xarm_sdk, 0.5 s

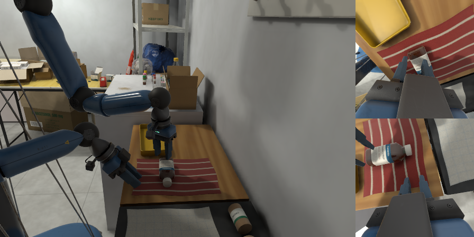R 437 -70 34, 64 0 -77, 0 -100 0, 26. L 529 44 65, 7 5 -100, 82 -57 3, 38. Base. Camera 510 -699 540, 8 91 -40, 100 -7 4
right.set_servo_cartesian([437.3, -70.2, 34.5, -179.9, -40.0, -0.3])
right.set_gripper_position(233)
left.set_servo_cartesian([528.5, 44.0, 65.4, 178.5, -4.8, 55.3])
left.set_gripper_position(346)
base.move(0.0, 0.0, 0.0)

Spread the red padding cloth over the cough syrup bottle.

right.set_servo_cartesian([437.4, -70.0, 34.6, -179.9, -40.0, -0.3])
left.set_servo_cartesian([494.0, 70.2, 61.4, 178.6, -17.9, 16.5])
left.set_gripper_position(234)
base.move(0.0, 0.1, 0.0)
